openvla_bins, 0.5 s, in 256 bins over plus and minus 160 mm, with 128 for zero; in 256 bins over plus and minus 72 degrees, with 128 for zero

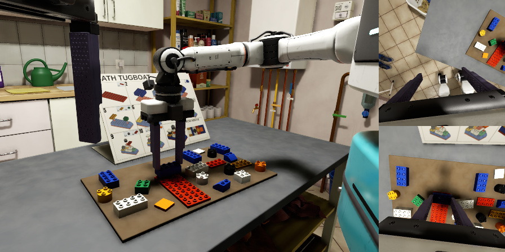R -57 94 646, -2 96 26, 83 -13 55, 57. L -138 23 219, -3 96 26, 32 -24 92, 128. Base. Camera 318, 3 -97 -26

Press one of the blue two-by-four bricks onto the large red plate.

128 134 130 128 128 128 93 128 128 128 128 128 128 255 128 128 128
